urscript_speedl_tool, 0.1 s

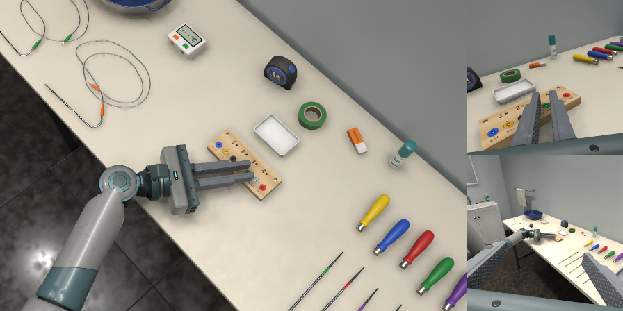R 150 533 -352, -17 27 95, 97 21 11, 128. L 84 905 371, 95 21 24, 25 0 -97, 16. Camera 934, 6 91 41, 100 -7 0

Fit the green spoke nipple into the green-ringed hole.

speedl(in_tool([0.000, 0.000, 0.000, 0.00, 0.00, 0.00]), a=5) # right
rq_move(0) # right
speedl(in_tool([0.000, 0.000, 0.000, 0.00, 0.00, 0.00]), a=5) # left
rq_move(228) # left
